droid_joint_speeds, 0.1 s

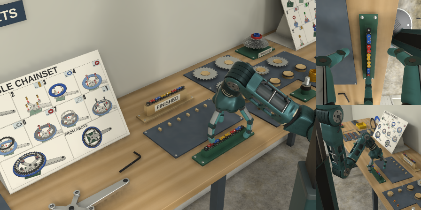R joints -74 -3 127 -34 -99 -133, 215 263 58, -1 0 -100, -97 -24 1, 107, tips 0 -61 153, 53 31 153, -54 31 156. Torso joints 748. Base. Camera -808 364 843, 82 9 -56, 9 -100 -3

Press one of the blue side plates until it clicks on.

[0.20, -0.08, 0.02, 0.09, 0.14, -0.11, 0.28, 0.000, 0.000, 0.000, 0.000, 0.000, 0.000, 0.003, 0.001, -0.009, 0.001, 0.000, 0.000, 0.00]
